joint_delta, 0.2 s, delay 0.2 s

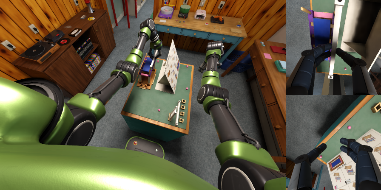R joints 1 56 45 -26 -70 -140, 813 -285 214, -1 -1 -100, -77 64 0, 34, tips 0 -26 146, 12 25 147, -12 25 147. L joints -2 60 48 40 -101 102, 771 130 269, 2 2 -100, 0 -100 -2, 7, tips 0 13 145, 12 -11 146, -12 -11 146. Torso joints 627. Base. Camera 100 19 835, 47 15 -87, 30 -96 0

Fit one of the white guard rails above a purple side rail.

R500500499500501500500t500500500i500500500m500500500 L504475539501482512493t500491497i500507497m500507497 B500500500
